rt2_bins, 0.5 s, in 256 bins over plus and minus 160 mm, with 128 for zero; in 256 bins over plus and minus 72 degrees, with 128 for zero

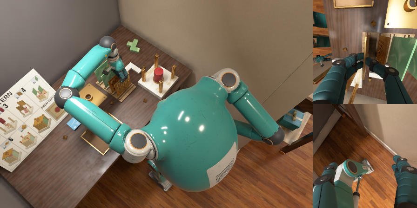R 36 -259 577, 40 -1 -91, -54 -81 -23, 126, tips 0 -75 146, 12 74 147, -12 74 147. L 447 26 946, -19 -3 -98, 97 16 -20, 0, tips 0 7 145, 12 -7 147, -12 -7 146. Base. Camera -144 363 2012, 30 -31 -90, -68 -74 3

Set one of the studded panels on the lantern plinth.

0 128 128 128 128 128 128 0 128 128 128 128 128 128 128 128 128 126 123 206 128 128 128 255 128 128 128 128 128 127 128 128 128 128 128 128
